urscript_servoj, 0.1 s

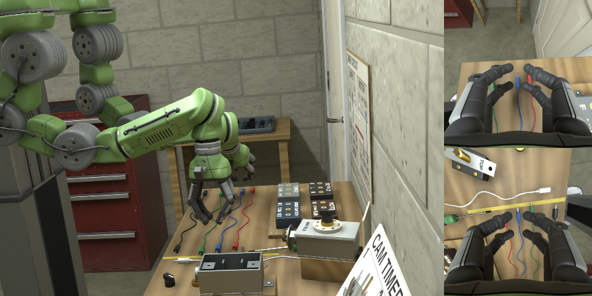R joints -3 -33 86 56 121 140 -46, 445 -200 92, -1 -9 -100, -99 11 0, 17, tips 18 -17 146, 18 16 147, -18 16 147, -18 -16 147. L joints -26 -13 59 54 15 -145 -113, 467 188 70, 6 68 -73, 100 -8 0, 16, tips 18 17 146, 18 -16 146, -18 -16 146, -18 16 146. Torso joints 768. Base. Camera 649 -1298 544, -15 96 -25, 99 12 -10
servoj([-0.0521, -0.5773, 1.5005, 0.9693, 2.1089, 2.4436, -0.8085]) # right
rq_move(221) # right
set_thumb([0.018, -0.017, 0.146]) # right
set_index([0.018, 0.016, 0.147]) # right
set_middle([-0.018, 0.016, 0.147]) # right
set_ring([-0.018, -0.016, 0.147]) # right
servoj([-0.4522, -0.2321, 1.0233, 0.9479, 0.2534, -2.5332, -1.9735]) # left
rq_move(222) # left
set_thumb([0.018, 0.017, 0.146]) # left
set_index([0.018, -0.016, 0.146]) # left
set_middle([-0.018, -0.016, 0.146]) # left
set_ring([-0.018, 0.016, 0.146]) # left
set_torso([0.768])
set_base([0.000, 0.000, 0.0000])

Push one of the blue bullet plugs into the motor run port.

set_thumb([0.018, -0.017, 0.147]) # right
servoj([-0.5206, -0.1573, 0.9409, 0.8465, 0.1386, -2.5498, -1.8875]) # left
rq_move(221) # left
set_thumb([0.018, 0.017, 0.147]) # left
set_index([0.018, -0.016, 0.147]) # left
set_middle([-0.018, -0.016, 0.147]) # left
set_ring([-0.018, 0.016, 0.147]) # left
set_base([0.000, 0.000, 0.0001])
